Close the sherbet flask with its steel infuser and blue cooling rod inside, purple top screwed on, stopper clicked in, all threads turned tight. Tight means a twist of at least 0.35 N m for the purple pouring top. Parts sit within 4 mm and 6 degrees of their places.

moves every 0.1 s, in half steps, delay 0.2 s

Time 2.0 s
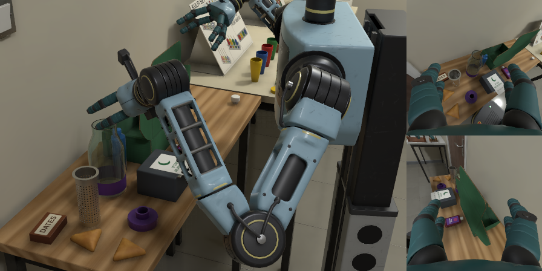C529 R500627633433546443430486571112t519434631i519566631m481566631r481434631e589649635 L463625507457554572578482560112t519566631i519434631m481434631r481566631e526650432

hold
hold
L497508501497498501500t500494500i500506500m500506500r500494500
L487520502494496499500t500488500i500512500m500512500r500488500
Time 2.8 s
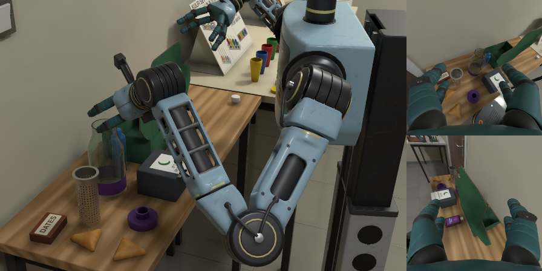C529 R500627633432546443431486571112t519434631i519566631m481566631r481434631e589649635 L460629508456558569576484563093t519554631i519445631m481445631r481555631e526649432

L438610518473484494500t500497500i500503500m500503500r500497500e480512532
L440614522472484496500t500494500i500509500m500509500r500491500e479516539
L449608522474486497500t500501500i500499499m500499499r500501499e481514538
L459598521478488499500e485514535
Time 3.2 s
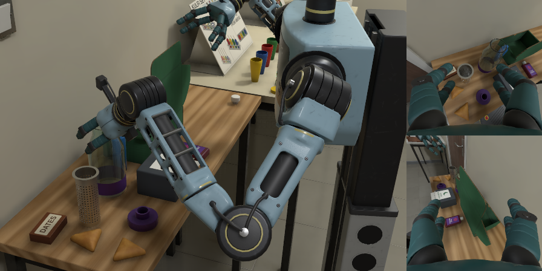C529 R500627633432546443431486571112t519434631i519566631m481566631r481434631e589649635 L449646510453568556571491570075t519546631i519455632m481455632r481545632e522650435

L472574514482492499500t500502500e491512529
L482550508488494500500e494508519
L491528504
L496514503
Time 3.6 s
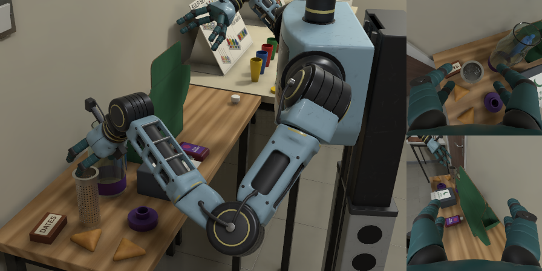C529 R500627633432546443431486571112t519434631i519566631m481566631r481434631e590649635 L442662513451575545566499575075t519546631i519455631m481455631r481545631e520652441

hold
hold
hold
hold
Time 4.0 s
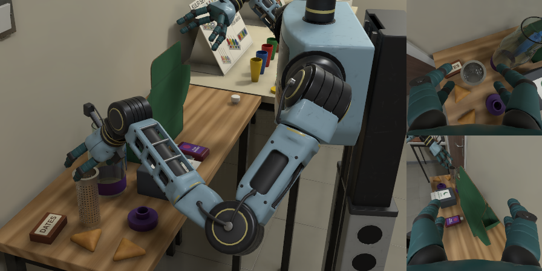C529 R500627633433546443431486571112t519434631i519566631m481566631r481434631e590649635 L441664514451576543566500576075t519546631i519454631m481454631r481546631e519653442

hold
L502498496
L503498495
hold
L504498497
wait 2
L497504501
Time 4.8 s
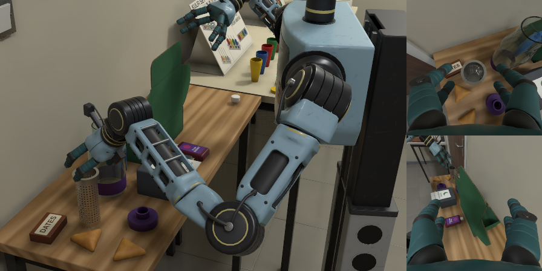C529 R500627633433546443430486571112t519434631i519566631m481566631r481434631e590649635 L441664514451576543565500576075t519546631i519454631m481454631r481546631e519653442

L493512505
L487524511
L481534517
L479538518
L479536518
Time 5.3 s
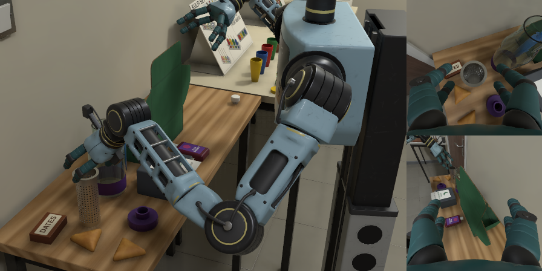C529 R500627633432546443431486571112t519434631i519566631m481566631r481434631e590649635 L440666515451576543566500576075t519546631i519454631m481454631r481546631e519653443

L483528514
L491518509
hold
hold
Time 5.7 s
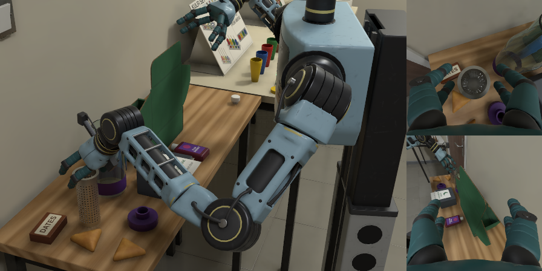C529 R500627633433546443431486571112t519434631i519566631m481566631r481434631e590649635 L436672518451576543566500576075t519546631i519454631m481454631r481546631e518654446

hold
L500500500t500495500i500506500m500506500r500494500
Lt500489500i500512500m500512500r500488500
L500498500t500489500i500512500m500512500r500488500
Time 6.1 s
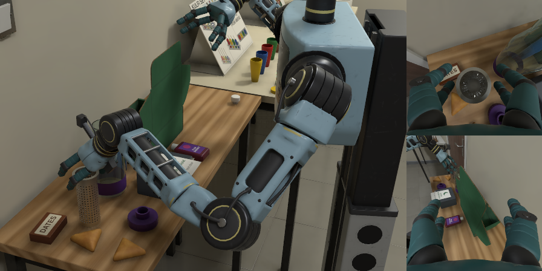C529 R500627633432546443431486571112t519434631i519566631m481566631r481434631e590649635 L436673519451576543566500576075t519546631i519454631m481454631r481546631e518654447

Lt500489500i500512500m500512500r500488500
L501498498t500498500i500504500m500504500r500496500
Lt500494499i500510499m500510499r500490499
Lt500498500i500502500m500502500r500498500
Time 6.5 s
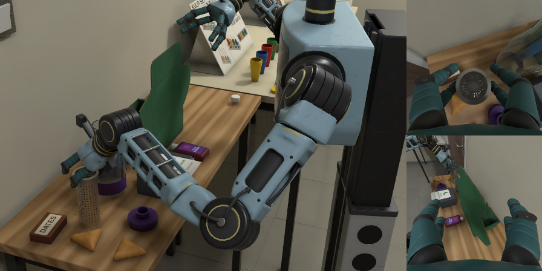C529 R500627633433546443430486571112t519434631i519566631m481566631r481434631e590649635 L435673519451576543565500576050t519533631i519467631m481467631r481533631e517654447

Lt500494499i500507499m500508499r500492499
Lt500492499i500510498m500513498r500487498
Lt500491498i500513497m500515497r500485497
Lt500502501i500497501m500502500r500499500
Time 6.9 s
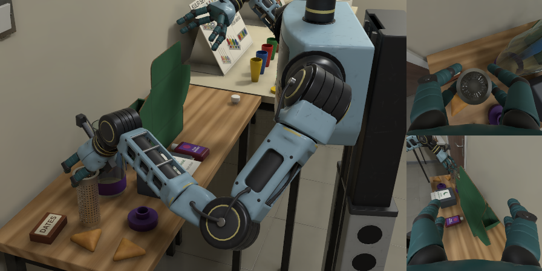C529 R500627633433546443430486571112t519434631i519566631m481566631r481434631e590649635 L435673519451576543565500576042t519530631i519471631m481469631r481531631e517654447

Lt500505501m500502500r500499500
hold
Lm500504500r500497500
L501492498
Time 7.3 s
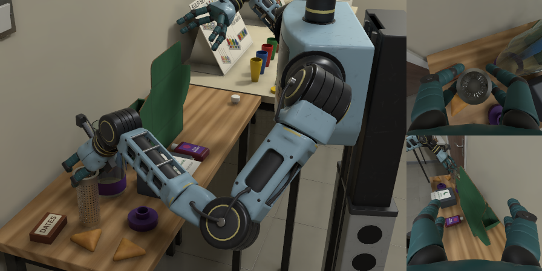C529 R500627633433546443430486571112t519434631i519566631m481566631r481434631e590649635 L435673519451576543565500576038t519528631i519474631m481469631r481531631e517654447

L503484499500502500500r500496500
L504464505500504500500m500505499
L509442509500508500500r500495499
L515416515500512500500e469480510
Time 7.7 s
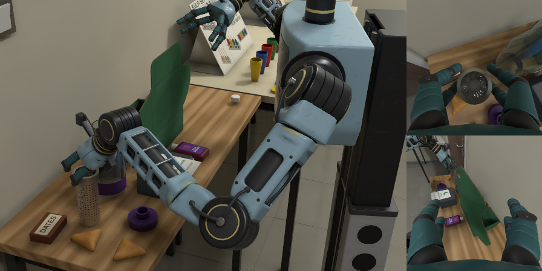C529 R500627633433546443430486571112t519434631i519566631m481566631r481434631e589649635 L435672519451576543566500575041t519529631i519471631m481469632r481531632e517654447

L522396519500516500500m500506499r500494499e462474515
L529384525500518500500e457468520
L538378530501518498500r500494499e453462522
L546378532501518498500m500507499e451460528
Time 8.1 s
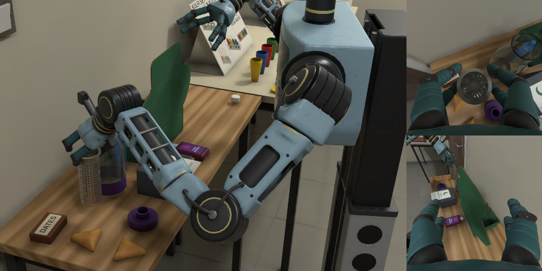C529 R500627633432546443431486571112t519434631i519566631m481566631r481434631e590649635 L438658522454576546571500571041t519529631i519471631m481469631r481531631e513651448

L551378532500518500500r500493499e450458532
L552378533500516500500
L552380533500516500500r500492499
L548388533500514500500m500508498
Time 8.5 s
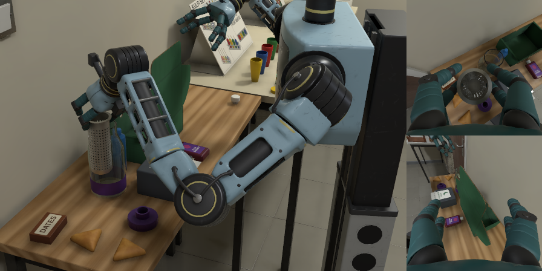C529 R500627633433546443431486571112t519434631i519566631m481566631r481434631e590649635 L444638527459576550577500563041t519529631i519471631m481469631r481531631e505645452

L543402530500512500500r500492498e456436522
L531424522r500492498e466438508
L522448514501506498500m500509498r500491498e477450496
L513470505e486464492
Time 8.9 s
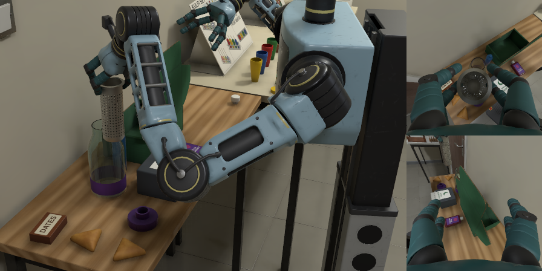C529 R500627633432546443431486571112t519434631i519566631m481566631r481434631e590649635 L452621533462576553582501557041t519529631i519471631m481469631r481531631e497636457

L506484501e492476489
hold
Lm500510498r500490498
hold
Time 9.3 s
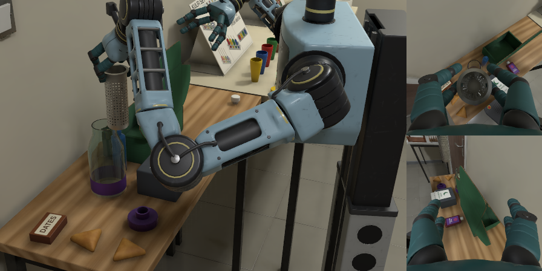C529 R500627633433546443430486571112t519434631i519566631m481566631r481434631e590649635 L454616535464576554583500556041t519529631i519471631m481469631r481530631e494629456

hold
hold
Lm500511498r500489498
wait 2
L497500505m500512498
L492500514r500488498
L480502532
L470504550m500512498
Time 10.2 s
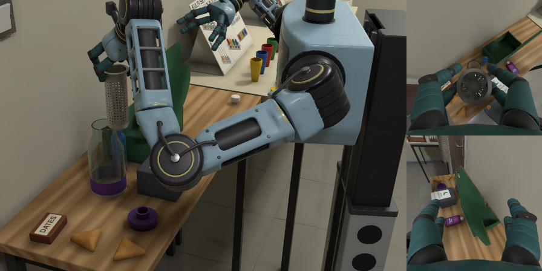C529 R500627633433546443430486571112t519434631i519566631m481566631r481434631e590649635 L453616535464576554583500556041t519529631i519471631m481470631r481530631e494628456

L461508563
L457510570m500513498r500488498
L461516563r500487498
L469518552501500503500
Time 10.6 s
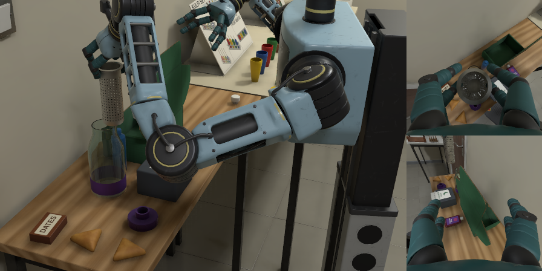C529 R500627633432546443431486571112t519434631i519566631m481566631r481434631e590649635 L449616543464576554583500556041t519529631i519471631m481470631r481530631e491626461

L483524532m500514498
L491528516
L498530504
L501536498m500514497r500486497e509526496
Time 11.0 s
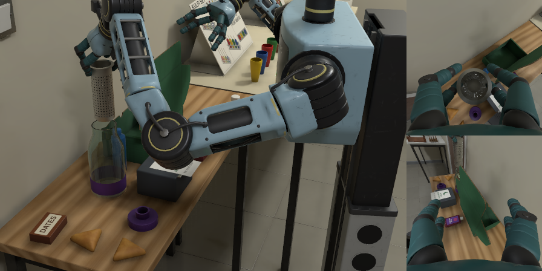C529 R500627633432546443431486571112t519434631i519566631m481566631r481434631e590649635 L443619552465577554583500555041t519529631i519471631m481470631r481530631e490624468

L501546498e512532495
L503558499
L503576499m500515496
L502590496r500485497
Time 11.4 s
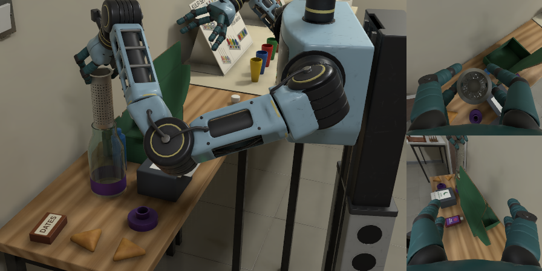C529 R500627633433546443430486571112t519434631i519566631m481566631r481434631e590649635 L442626553464576554583500556041t519529631i519471631m481470632r481530631e491628468

L502598496
L502596496
L504580497m500515496e524538490
L502562496r500484496e519530494
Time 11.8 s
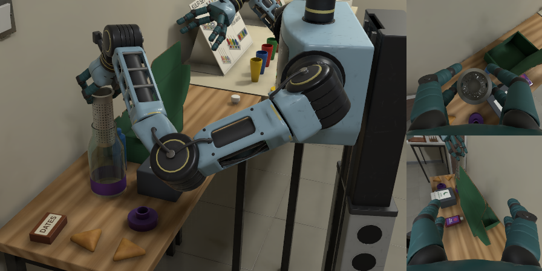C529 R500627633433546442430486571112t519434631i519566631m481566631r481434631e590649635 L442640553464576554583500556041t519529631i519471631m481470631r481530631e495635465

L504540497
L502524496
hold
Lm500516496r500484496
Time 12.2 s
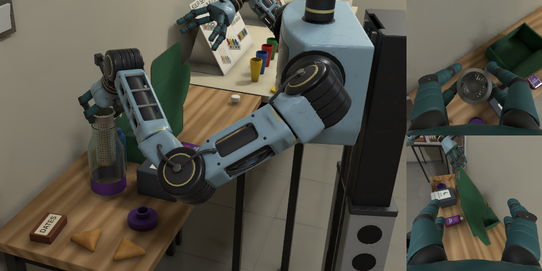C529 R500627633433546443430486571112t519434631i519566631m481566631r481434631e590649635 L442651553464576554583500555041t519529631i519471631m481470631r481530631e498640463

hold
hold
Lt500512500i500488500m500504498r500496498
Lt500515500i500485500m500498499r500502499
Li500486500m500496499r500504500
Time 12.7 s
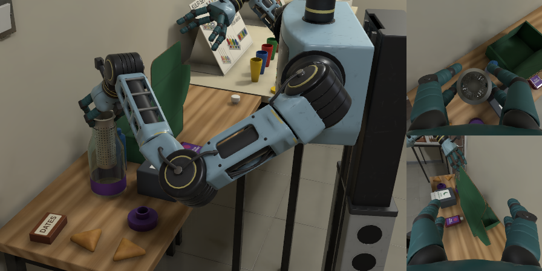C529 R500627633433546443430486571112t519434631i519566631m481566631r481434631e590649635 L442653553464576554583500556041t519529631i519471631m481470631r481530631e499641463

Lm500494500r500506500
Lm500493500r500508500
Lm500492500r500508500
Lm500493500r500508500
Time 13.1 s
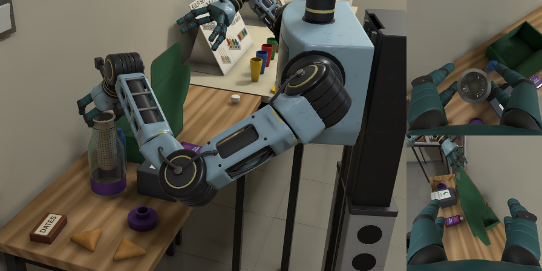C529 R500627633433546443430486571112t519434631i519566631m481566631r481434631e590649635 L442653553464576554583500556068t519543631i519458631m481467631r481533631e499641463

hold
hold
Lm500498500
L503496499500502500500
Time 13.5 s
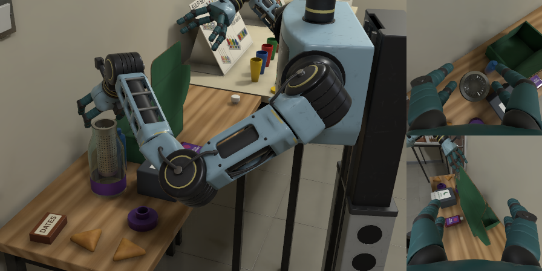C529 R500627633433546443430486571112t519434631i519566631m481566631r481434631e590649635 L442653553464576554583500556071t519544631i519456631m481459631r481542631e499641463

L504492497498504499500
L504484497496512498500
L505474498495520497500
L508472507493528496500
L508476518491536495500
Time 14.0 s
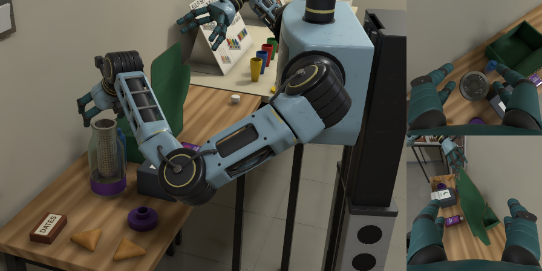C529 R500627633432546443430486571112t519434631i519566631m481566631r481434631e590649635 L442652553466577554585500553071t519544631i519456631m481456631r481544631e498640463

L509488533489542494500
L512506545487544495500
L512522552486546497500
L515532556485546499500
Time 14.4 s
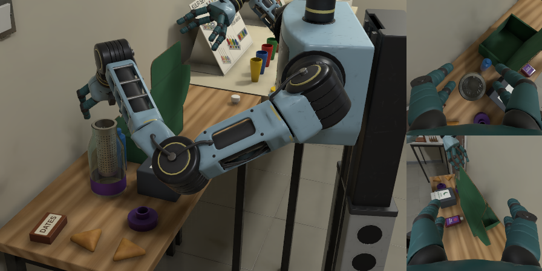C529 R500627633432546443431486571112t519434631i519566631m481566631r481434631e590649635 L443649556478580556593500537071t519544631i519456631m481456631r481544631e495635467

L514538553487546499500
L515544552487544499500
L514546544486542501500
L512544536486538501500
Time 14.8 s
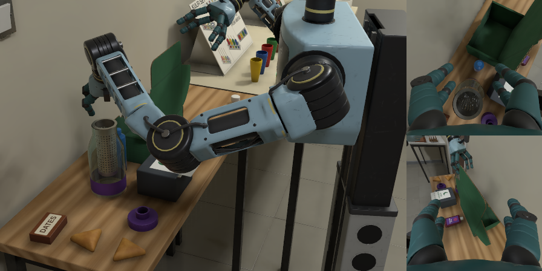C529 R500627633432546443431486571112t519434631i519566631m481566631r481434631e590649635 L445653565494585552599500511071t519544631i519456631m481456631r481544631e492630478

L510536528489532503500
L506526517492522502500
L506516510496514503500
hold
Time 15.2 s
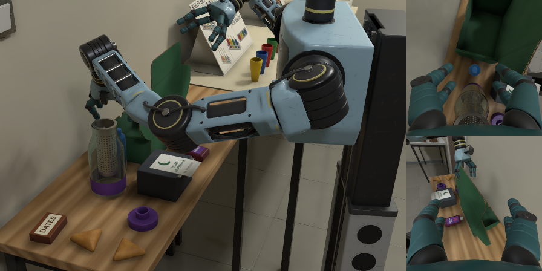C529 R500627633432546443431486571112t519434631i519566631m481566631r481434631e590649635 L447660572505589546599500490071t519544631i519456631m481456631r481544631e492625489

L503504499
hold
hold
L503498499
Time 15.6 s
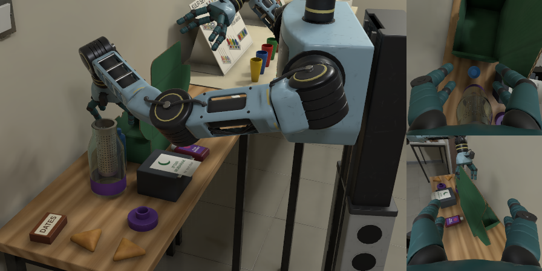C529 R500627633432546443431486571112t519434631i519566631m481566631r481434631e590649635 L447663574508590543598500482071t519544631i519456631m481456631r481544631e492624492

hold
hold
L504504502t500494500i500505500m500507500r500494500
L503514506t500488500i500511500m500513500r500487500
L506526515t500488500i500511500m500513500
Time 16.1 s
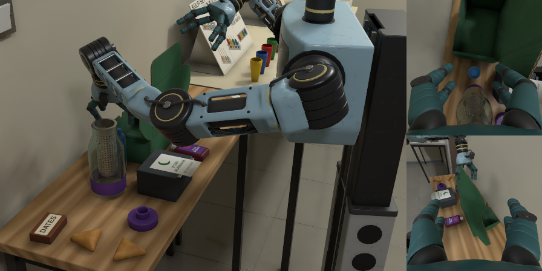C529 R500627633433546443430486571112t519434631i519566631m481566631r481434631e590649635 L447664574508590543598500482071t519544631i519456631m481456631r481544631e493624492

L506536519t500494500i500511500m500506500r500489500
L507540520t500495500i500505500m500505500r500495500
L507538520t500499500i500501500m500501500r500499500
L506530515500500500500t500495499i500505499m500506499r500495499
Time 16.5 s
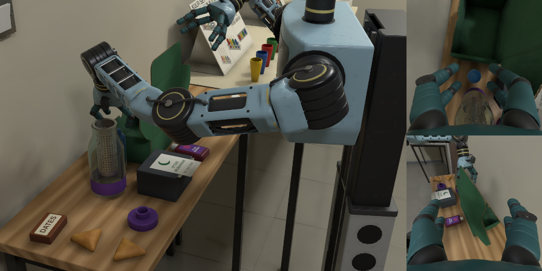C529 R500627633432546443431486571112t519434631i519566631m481566631r481434631e590649635 L448668577508590543598500482049t519532631i519467631m481468631r481531631e493625494

L504520509t500498500i500503500m500502500r500499500
Lt500496500i500506499m500505500r500494500
Lt500500501i500501500m500500501r500501501
L504500497t500501500i500499500r500501500
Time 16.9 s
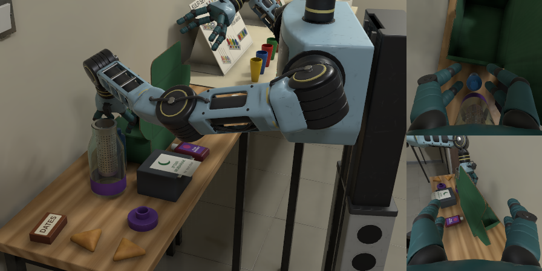C529 R500627633432546443431486571112t519434631i519566631m481566631r481434631e590649635 L448673579508590543598500481042t519529631i519471631m481471630r481528631e495625498

hold
Lm500499500
hold
L502498496t500495500i500505500m500505500r500495500
hold
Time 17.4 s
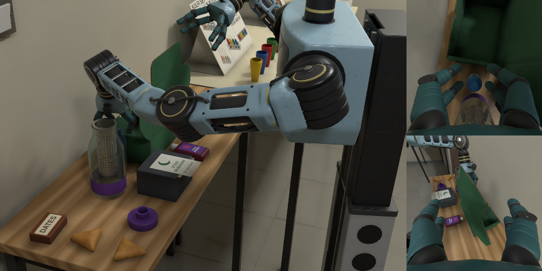C529 R500627633433546443430486571112t519434631i519566631m481566631r481434631e590649635 L448674579508590543598500482042t519529631i519471631m481471631r481529631e495625499

L501498494t500495500m500505500
Lt500495500i500505500m500505500r500495500
Lt500495500i500505500m500505500r500496500
Lt500495500i500505500m500505500r500496500
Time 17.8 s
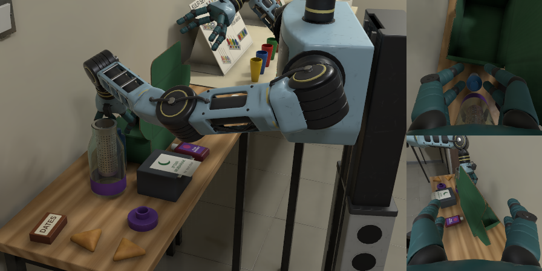C529 R500627633433546442430486571112t519434631i519566631m481566631r481434631e590649635 L448674579508590543598500481032t519524631i519476631m481476631r481524631e495625498

Lt500495500i500505500m500505500r500496500
Lt500495500i500505500m500505500r500496500
Lt500495500i500505500m500505500r500496500
Lt500495500i500505500m500505500r500496500
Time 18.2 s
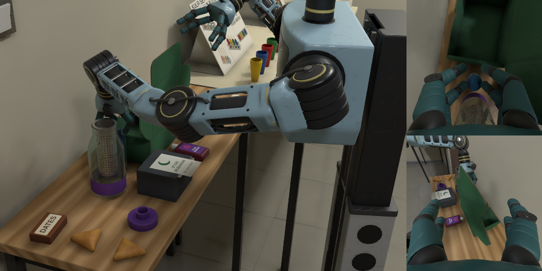C529 R500627633433546443430486571112t519434631i519566631m481566631r481434631e590649635 L448674579508590543598500481021t519518631i519481631m481481631r481520631e495626498

Lt500495500i500505500m500505500r500496500
Lt500495500i500505500m500505500r500496500
Lt500495500i500505500m500501500r500498500
Lt500495500i500505500r500501500
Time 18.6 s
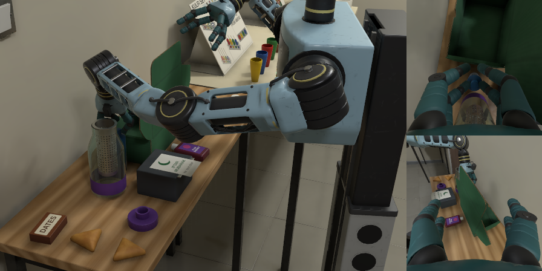C529 R500627633433546443430486571112t519434631i519566631m481566631r481434631e590649635 L448674579508590543598500481009t519512631i519487631m481486631r481516631e495626498

Lt500495500i500505500
Lt500496500i500505500
Lt500499500i500501500m500503499r500498500
L503496499t500497498i500506497m500508497r500493498
